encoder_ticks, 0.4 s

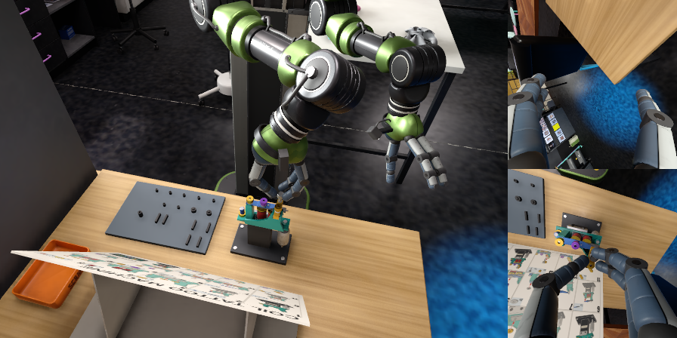R joints -43 38 58 -35 -110 -72, 546 134 1057, -1 5 -100, -29 96 6, 5, tips 0 -13 145, 12 7 145, -12 11 146. L joints 29 -16 118 0 -97 0, 413 404 1008, 61 33 -72, -63 -34 -69, 126, tips 0 75 145, 12 -74 147, -12 -74 147. Torso joints 816. Base. Camera 952 165 1533, -68 -13 -72, -20 98 1
1564,2481,2707,1649,798,1227,5,0,-13,145,12,7,145,-12,11,146,2376,1861,3390,2047,940,2046,126,0,75,145,12,-74,147,-12,-74,147,816,0,0,2048

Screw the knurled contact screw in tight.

1568,2366,2901,1701,1118,634,10,0,-14,145,12,14,146,-12,14,147,2375,1861,3390,2047,940,2046,126,0,75,145,12,-74,147,-12,-74,147,816,0,0,2048
